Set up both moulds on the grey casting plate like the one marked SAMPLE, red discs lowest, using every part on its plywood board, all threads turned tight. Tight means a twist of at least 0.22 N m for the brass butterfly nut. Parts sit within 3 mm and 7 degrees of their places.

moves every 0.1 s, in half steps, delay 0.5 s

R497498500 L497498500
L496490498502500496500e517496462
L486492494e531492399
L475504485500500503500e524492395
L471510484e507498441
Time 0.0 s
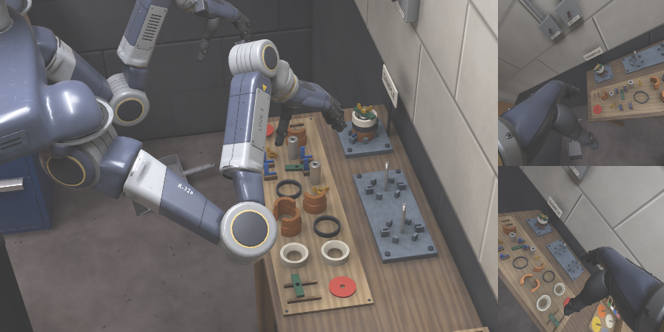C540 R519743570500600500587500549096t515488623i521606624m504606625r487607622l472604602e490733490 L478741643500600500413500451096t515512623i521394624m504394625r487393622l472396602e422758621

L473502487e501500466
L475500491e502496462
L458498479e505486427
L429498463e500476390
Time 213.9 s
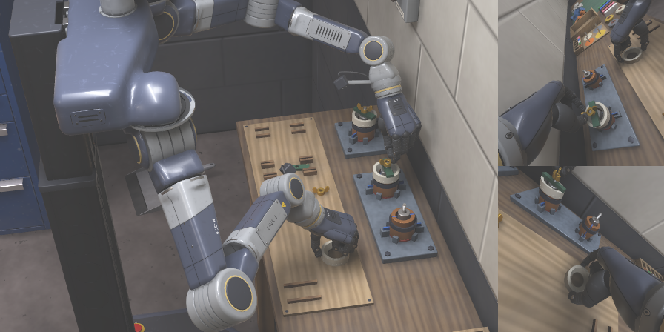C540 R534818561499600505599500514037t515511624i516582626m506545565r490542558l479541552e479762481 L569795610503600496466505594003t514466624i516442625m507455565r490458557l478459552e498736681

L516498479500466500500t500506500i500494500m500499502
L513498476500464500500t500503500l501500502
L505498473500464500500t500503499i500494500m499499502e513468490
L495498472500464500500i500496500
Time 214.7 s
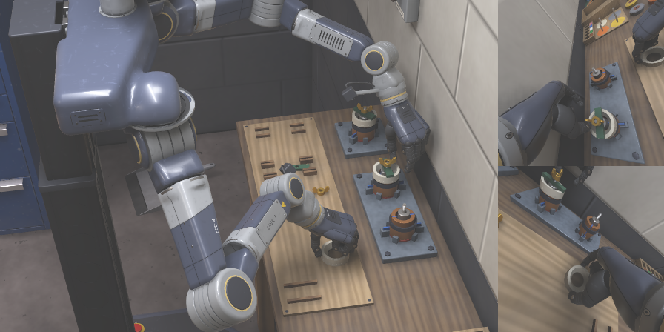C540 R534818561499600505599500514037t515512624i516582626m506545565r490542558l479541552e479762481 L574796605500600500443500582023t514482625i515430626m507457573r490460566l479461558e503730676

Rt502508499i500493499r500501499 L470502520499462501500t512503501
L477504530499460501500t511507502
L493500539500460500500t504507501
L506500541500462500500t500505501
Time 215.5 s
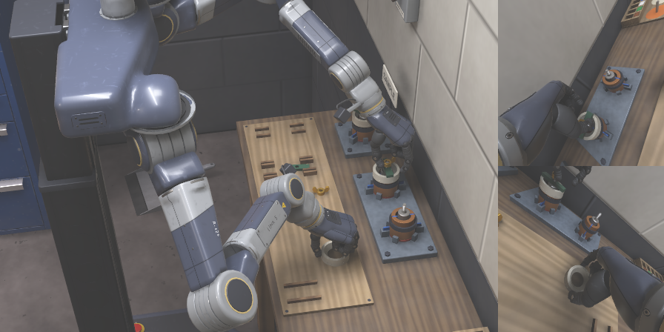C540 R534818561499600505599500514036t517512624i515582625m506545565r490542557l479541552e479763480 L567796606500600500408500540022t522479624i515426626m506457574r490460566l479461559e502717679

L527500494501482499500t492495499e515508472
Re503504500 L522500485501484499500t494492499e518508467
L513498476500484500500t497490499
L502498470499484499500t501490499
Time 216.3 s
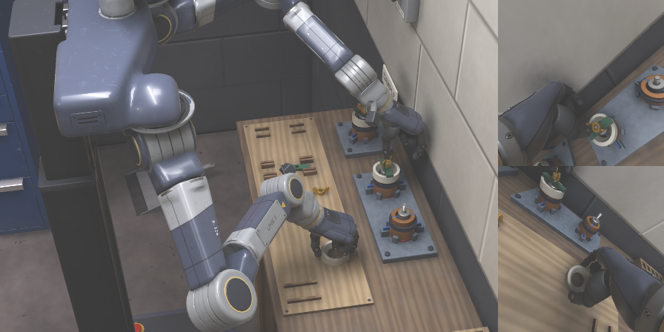C540 R534817561499600505599500514037t516511624i514581625m506545565r490542557l479541552e479763481 L576797612500600501400500498029t510486625i515426626m506457574r490460566l479461559e507719671

L465500498499484501500t510505501
L464502506499484501500t509511503e498494504
L468502516499484501500t507517503
L477504525499484501500t505521504
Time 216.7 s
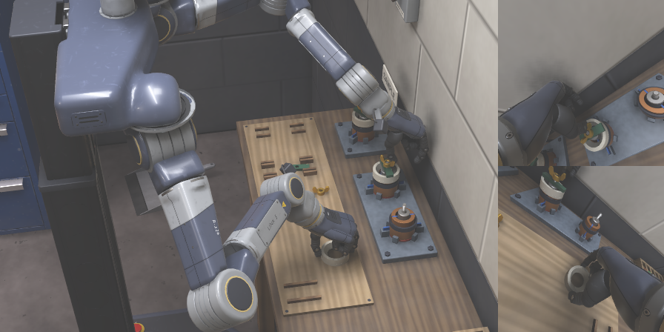C540 R534818561499600505599500514037t516511624i514581625m506545565r490542557l479541552e479763481 L575796608500600502401500486017t509474623i515426626m506457574r490460566l479461559e508719667

L488506528500484503500t501523504
Rt499508499 L498506527500484503500t497523503
L506508524501484501500t494523502
L515510519501484501500t489521501
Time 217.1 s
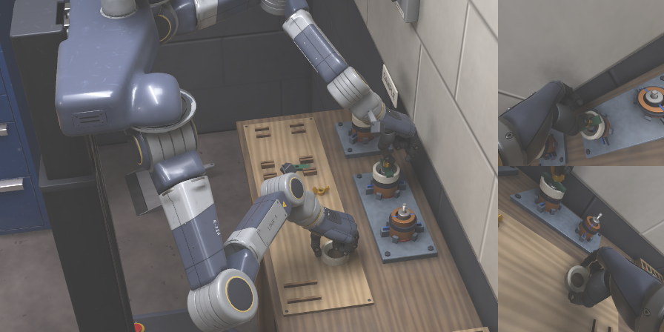C540 R534818561499600505599500514037t516511624i514581625m506545565r490542557l479541552e479763481 L570796610501600501404501473008t518465621i515426626m506457574r490460566l479461559e508718669

L518510510503484503500t486516501
L518510502503484503500t485510500e512504466
L513510496501490501500t485504500
Lt487498500
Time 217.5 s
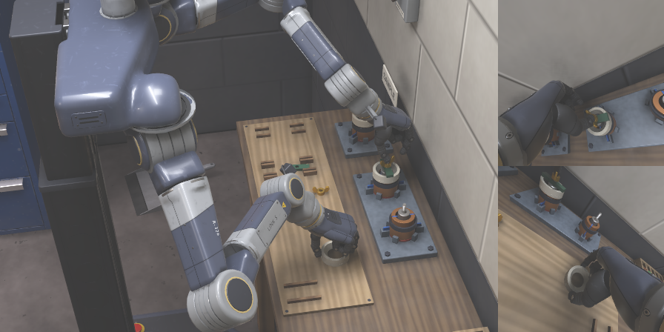C540 R534818561499600505599500514037t516511624i514581625m506545565r490542557l479541552e479763480 L570795615501600500408501461020t528477624i515426626m506457574r490460566l479461559e507719670

Lt490493500
Lt492490500
Lt492488499
L496510504503500500500t493485499
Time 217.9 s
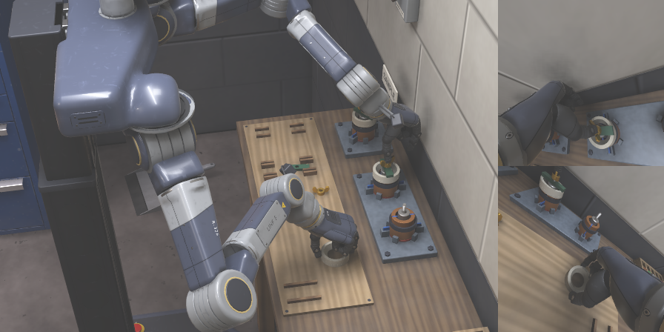C540 R534817561500600505599500514037t515511624i514581625m506545565r490542557l479541552e478762481 L575795616500600500414500449038t519495625i515426626m506457574r490460566l479461559e509720664

L499510496504494499500t493484498
L500510486503488497500t497484498
L495510480501484499500t500483498
L488508478501484499500t506484499
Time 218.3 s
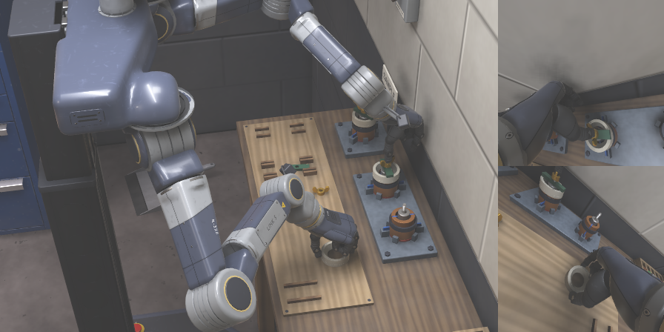C540 R534818561500600505599500514037t515511624i514581625m506545565r490542557l479541552e478762481 L575795615499600499414499448037t515494625i515426626m506457574r490460566l479461559e510720664

L476508481501484499500t509487500
L469508485501484499500t511491500
L465508495499484499500t512497501
L466506505499484499500t512503502e500500503
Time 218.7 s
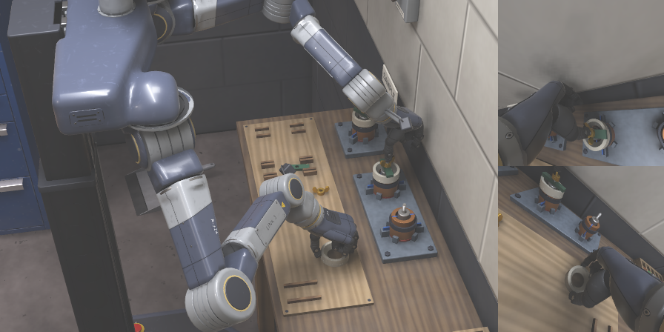C540 R534818561500600505599500514037t515511624i514581625m506545565r490542557l479541552e479762481 L575796613499600500418499442029t504486623i515426626m506457574r490460566l479461559e511721659

L470506515500484500500t511509503e498500507
L474506522500484503500t508514504e497502511
L482506528500484503500t503517504e497504511
L491508531500486503500t497518503e497506511
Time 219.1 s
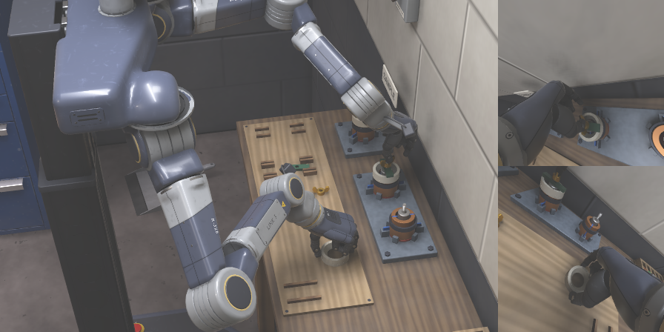C540 R534818561500600505599500514037t515511624i514581625m506545565r490542557l479541552e479762481 L571796611500600501426501432010t507467621i515426626m506457574r490460566l479461559e512722656

L502510528500484503500t495518503e500508500
L511512526500484503500t492516502
L517514515501484501500t491511501
L520514503503484503500t489505500
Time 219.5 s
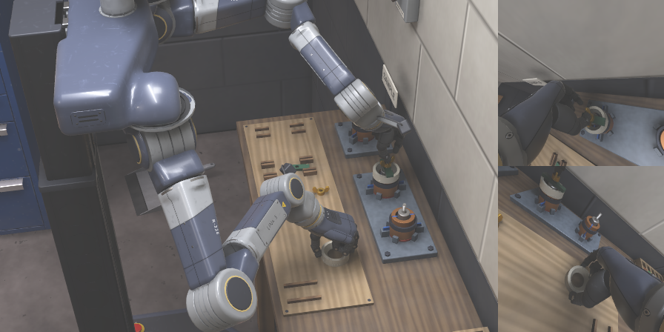C540 R534818561500600505599500514037t515511624i514581625m506545565r490542557l479541552e478762481 L567796615500600501436501423011t525467622i515426626m506457574r490460566l479461559e511721659

L519512491503486503500t489498500
L513512482501486501500t491493500
L504512475503484500500t496491500
L494512470503484500500t502491500
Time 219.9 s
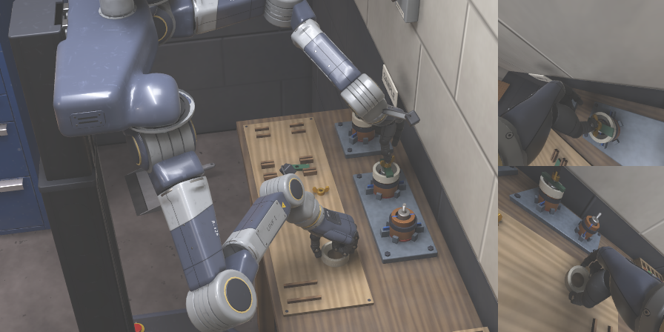C540 R534818561500600505599500514037t515511624i514581625m506545565r490542557l479541552e479763481 L569795620500600499446500416031t525488625i515426626m506457574r490460566l479461559e511722658

L484512468501484499500t508493500
L477512472500484500500t511497501
L469510479500484500500t512503502
L464510488500484500500t513508503e500502492
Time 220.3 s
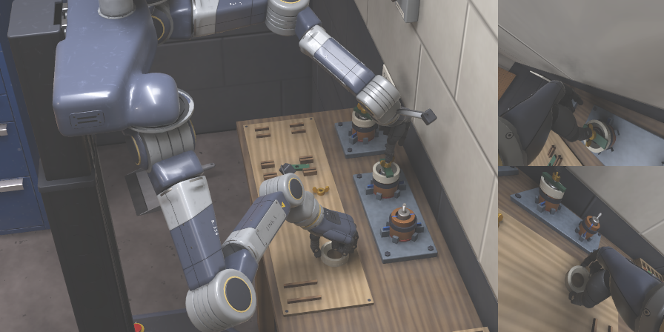C540 R534818561500600505599500514037t515511624i514581625m506545565r490542557l479541552e479763481 L573796618499600500457499410032t506488624i515426626m506457574r490460566l479461559e513724650

L462510498500484500500t511513503
L464510509499484501500t508517504
L470512518499484501500t503519503
L478514523500484503500t497520503
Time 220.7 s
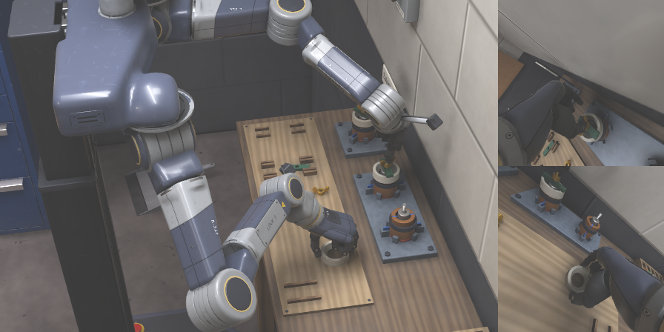C540 R534818561500600505599500514037t515511624i514581625m506545565r490542557l479541552e479763481 L570796613499600501469500405013t507470622i515426626m506457574r490460566l479461559e513726645

L488516525498484504500t495519502
L498516524498486504500t493515501
L507518519501486504500t491510501
L515516510503486503500t490504500
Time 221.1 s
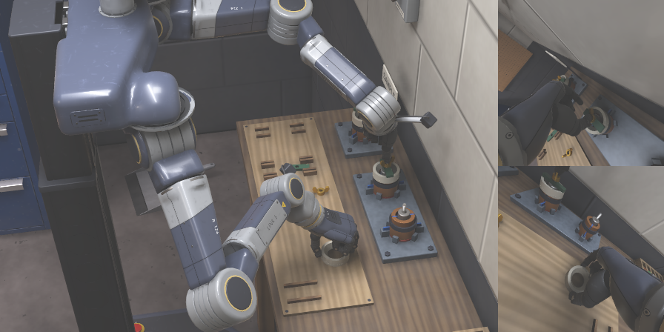C540 R534818561500600505599500514037t515511624i514581625m506545565r490542557l479541552e479762481 L564795615501600501482501402015t525471623i515426626m506457574r490460566l479461559e513725648

L520516498503484503500t490497500
L519512491503486503500t494493500
L510500493t500491500
L500488492503498500500t506498500i500505500
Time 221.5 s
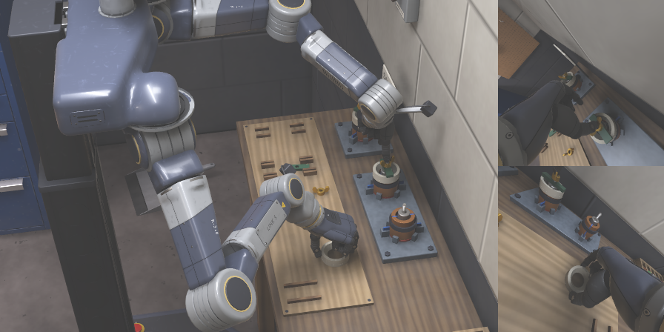C540 R534818561500600505599500514037t515511624i514581625m506545565r490542557l479541552e478762481 L564795620501600499494499400034t524490625i515426626m506457574r490460566l479461559e513726649

L492484477t508491500
L485484461t507488500i500505500
L483488453t503488500i499506500e501492463
L484494460t501496500i499502500e499494467
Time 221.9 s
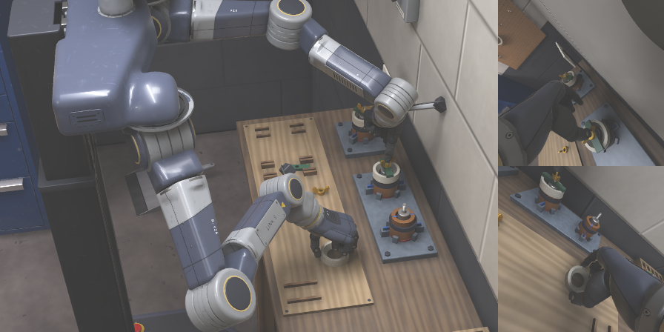C540 R534818561500600505599500514037t515511624i514581625m506545565r490542557l479541552e479762481 L568795620499600499505499400033t506490624i515426626m506457574r490460566l479461559e513727642

L491506479t501491498i501513497m500500499r500500499l500500499
L496516496t500497500i500502500m500499500r500500501l501500500
L497518503t500497500m500500501
L497516503t500499500i499500500m500500501r500500501l500500501
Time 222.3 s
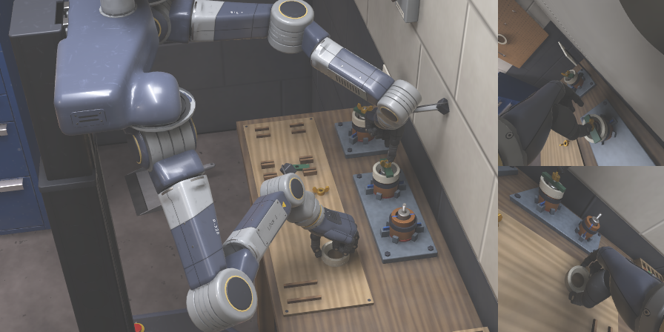C540 R534818561500600505599500514037t515511624i514581625m506545565r490542557l479541552e478762481 L567793614499600500506500400020t514479624i516431626m506457574r490460566l479461559e513726637

L497512500t501485496i502515495m500500498r500500498l500500498
L497508500t500499500i500499500m500499500r500500499l500501500
Li499495501m500500501l500500501
Lt499506502i499493501r500500501l500500501
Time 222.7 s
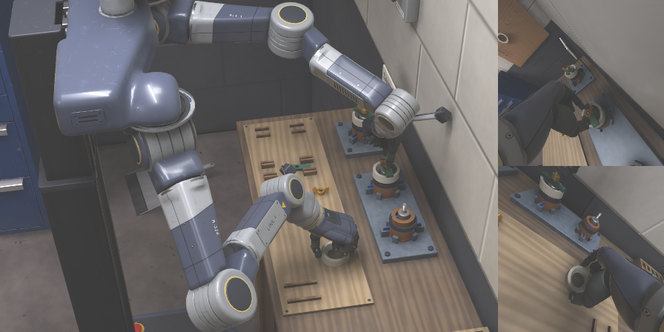C540 R534818561500600505599500514037t515511624i514581625m506545565r490542557l479541552e478762481 L566794610499600500506501400010t515472624i516438625m506456574r490460566l479461559e513727635

Lt500503501
Li500499500
hold
hold
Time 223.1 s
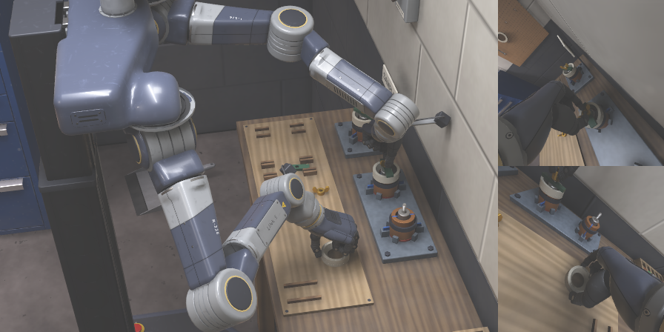C540 R534818561500600505599500514037t515511624i514581625m506545565r490542557l479541552e478762481 L566797610499600501506501400005t515467623i516439625m506456573r490460565l479461559e513728634

Lt500499500
L497496503
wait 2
L496500501500504500500
L497500500500522500500
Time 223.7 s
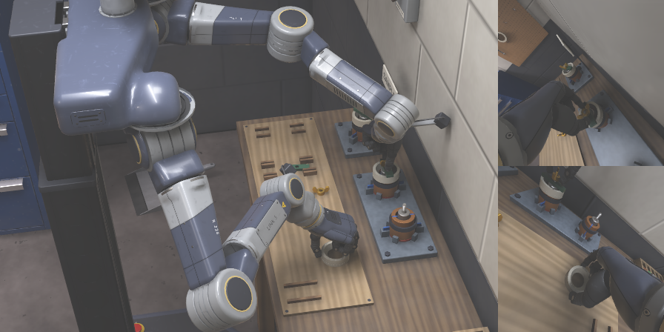C540 R534818561500600505599500514037t515511624i514581625m506545565r490542557l479541552e478762481 L566797610499600500506500400011t515472624i515435625m506456575r490460566l479461560e513728634

L499498501500540500500
L498498504499548499500e503484547
L497498503499550499500
L497498503500550500500
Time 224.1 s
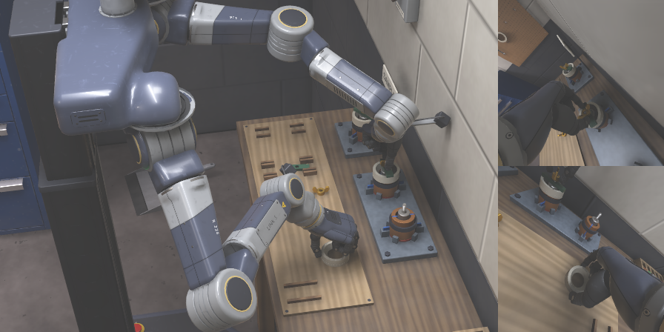C540 R534818561500600505599500514037t515511624i514581625m506545565r490542557l479541552e478762481 L566797610499600500505500400010t515471624i515435625m506456575r490460566l479461560e513728635

L499498501500550500500
L497498500500550500500e495484544
L496498501500550500500
L497498503500552500500t499500500
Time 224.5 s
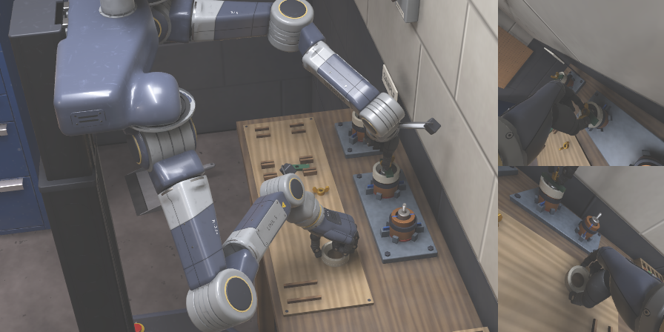C540 R534818561500600505599500514037t515511624i514581625m506545565r490542557l479541552e478763481 L566797610500600500471500404010t515471624i515435625m506456575r490460566l479461560e513725644

L499498501499552499500e492486544
L499498501499550499500
L499498501499550499500i500501500
L499498501500550500500e485490545
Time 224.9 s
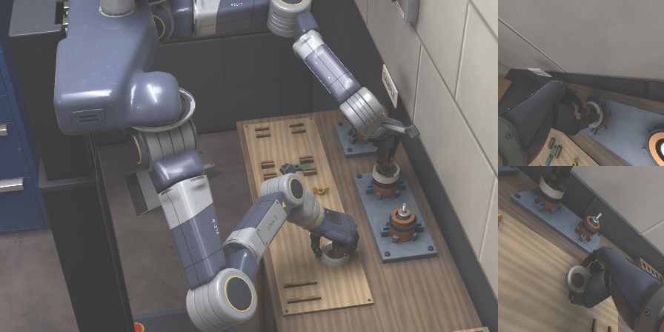C540 R534818561500600505599500514037t515511624i514581625m506545565r490542557l479541552e478762481 L566797610499600501438500422010t516471624i515435625m506456575r490460566l479461560e512722653

L497498500500550500500
L497498500499550499500t498500500e485486539
L499498501499550499500
L499498501500550500500
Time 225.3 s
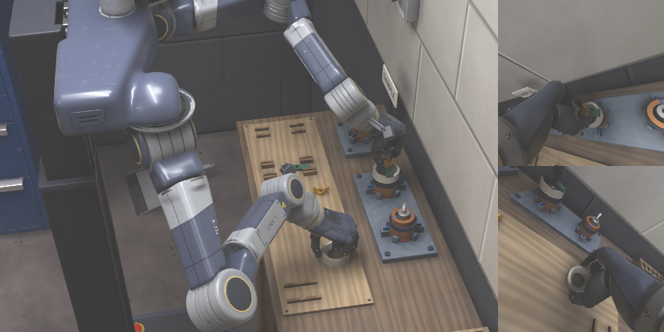C540 R534818561499600505599500514037t515511624i514581625m506545565r490542557l479541552e479762481 L566797610500600501413500451011t516471625i515435625m506456575r490460566l479461560e510720664

L497498500500550500500
L497498500499550499500t499499499i500501500e482490531
L497498500497552500500i500502500
L497498500500552500500
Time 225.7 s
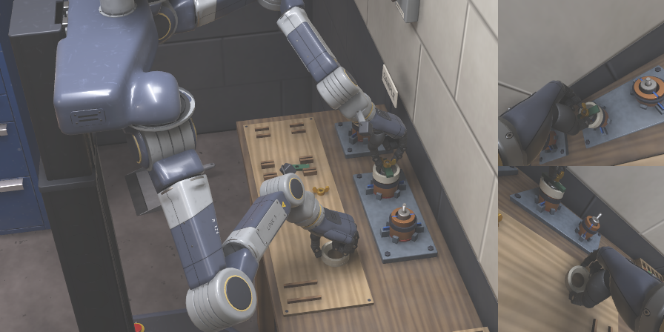C540 R534818561500600505599500514037t515511624i514581625m506545565r490542557l479541552e478762481 L566797610500600501401500487011t515472625i515435625m506457575r490460566l479461560e506717672

L497498500500550500500
L497498500500550500500t500500501
L499498501500548500500e493506510
L499498501499530499500t501500500i500502499
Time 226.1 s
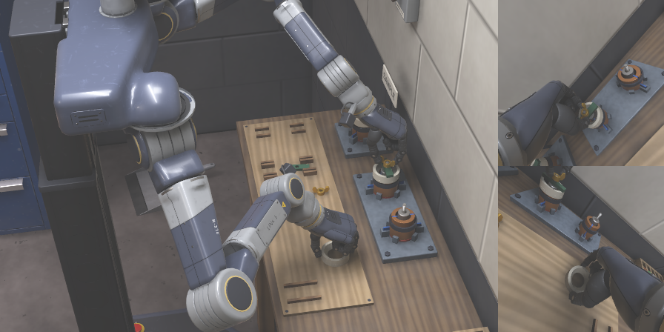C540 R534818561500600505599500514037t515511624i514581625m506545565r490542557l479541552e479762481 L565797610500600501403500526011t514471624i515435626m506457575r490460566l479461560e502715679

hold
L497500500500502500500
hold
L496498498
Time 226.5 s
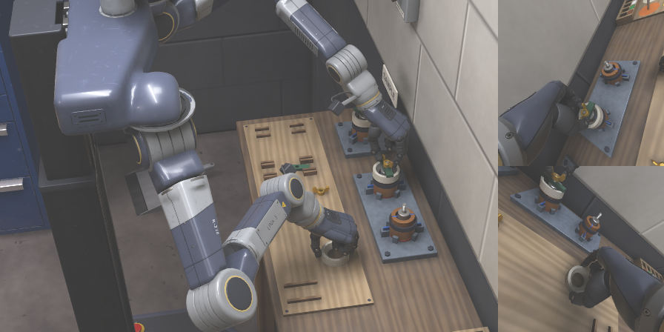C540 R534818561500600505599500514037t515511624i514581625m506545565r490542557l479541552e478762481 L566797610500600501419499559011t514472625i515435626m506457575r490460566l479461560e500715682

L496498498500496500500
L496500498500478500500e501506499
Re501502499 L496500498500458500500e501526499
L497488500500462500500e500524500
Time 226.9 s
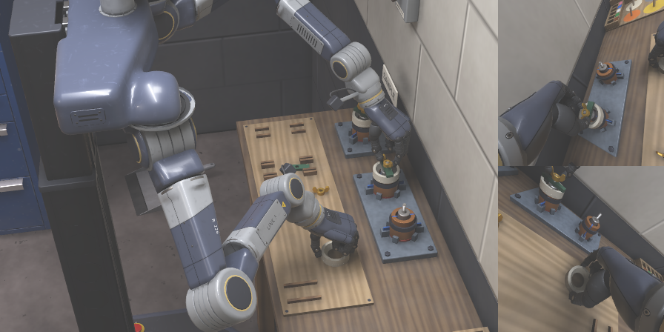C540 R534818561500600505599500514037t515511624i514581625m506545565r490542557l479541552e478762481 L566797610500600500422500563011t515472624i515436625m506457575r490460566l479461560e500716683

L499476501500480500500
L499476501500478500500
L499480501500462500500i500499500
Rt501508500 L497494500501466499500
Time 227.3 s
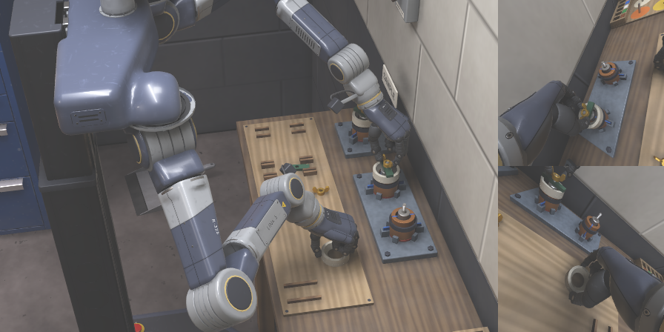C540 R534818561500600505599500514037t515511624i514581625m506545565r490542557l479541552e478763481 L565797610500600501413500549010t515472624i515436625m506457575r490460566l479461560e500718683

L499508501501484499500
L497516500500496500500
L497518500
L497514500
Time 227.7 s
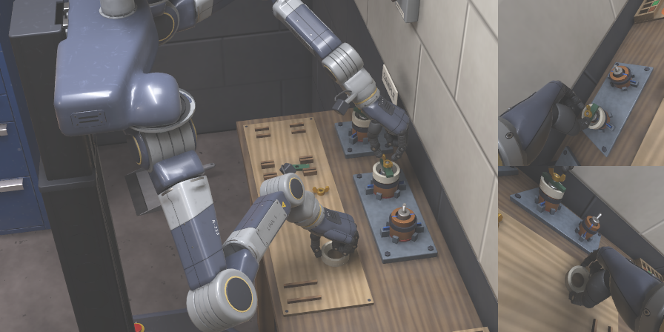C540 R534818561500600505599500514037t515511624i514581625m506545565r490542557l479541552e479763481 L565792610500600500404500529010t515471624i515436625m506457575r490460566l479461560e501718682

L499510501
hold
hold
hold
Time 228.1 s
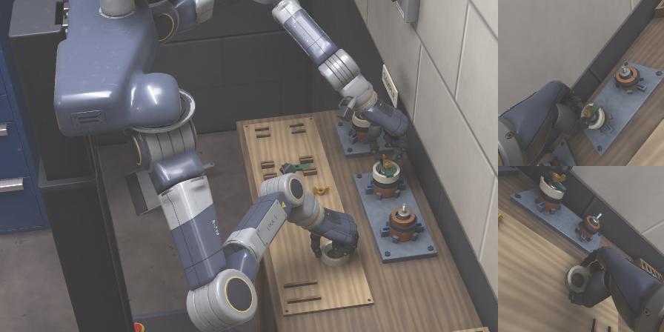C540 R534818561499600505599500514037t515511624i514581625m506545565r490542557l479541552e479763481 L565795610500600501402500522010t515471624i515436625m506457575r490460566l479461560e501720681

L499498501500520500500e497488506
L497500503500540500500
L497498503500546500500
L497498500500548500500
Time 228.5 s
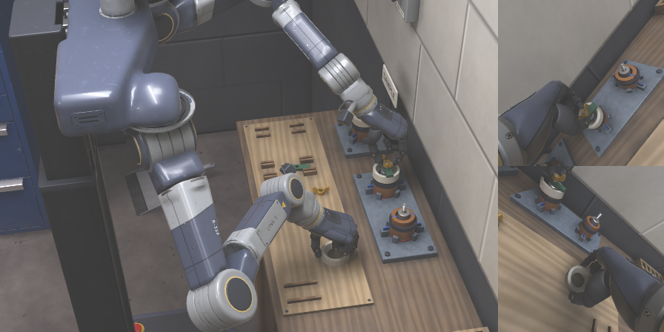C540 R534818561499600505599500514037t515511624i514581625m506545565r490542557l479541552e479763481 L566797610500600501402500522010t515471624i515436625m506457575r490460566l479461560e501721680

L499498501499548499500
L500498500499548499500
L497498500499548499500
L497498500500548500500t500496499i501503499m500500499e496542498
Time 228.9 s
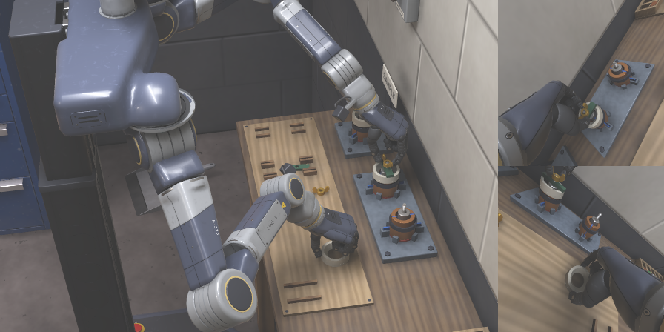C540 R534818561499600505599500514037t515511624i514581625m506545565r490542557l479541552e479763481 L565797610500600501410500544010t515471624i515436625m506457575r490460566l479461560e500719683

L497498500501548499500t500491498i501509498m500500497r500500498l500500498
L496500498501548499500t500490498r500500497l501500497
L494500500500548500500t500496499i501505499m500500497
L496500501500548500500m500500497r500500497l501499497
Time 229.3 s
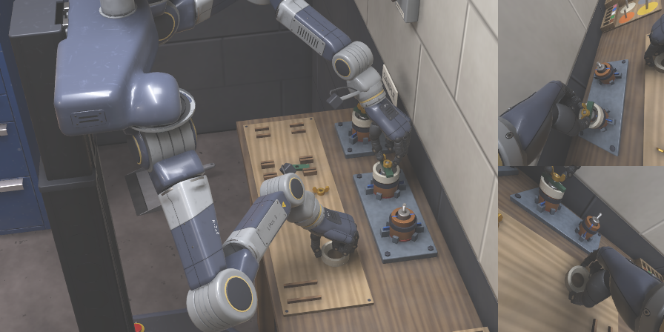C540 R534818561499600505599500514037t515511624i514581625m506545565r490542557l479541552e479763481 L566797610500600500431500573011t516472624i515435625m506457575r490460566l479461560e498724685

L497500500500548500500t499502501i500501500m500500497r500500497e518516467
L496500501500548500500m500500497
L497500503501548499500r500499498
L496500501501544499500r500499499
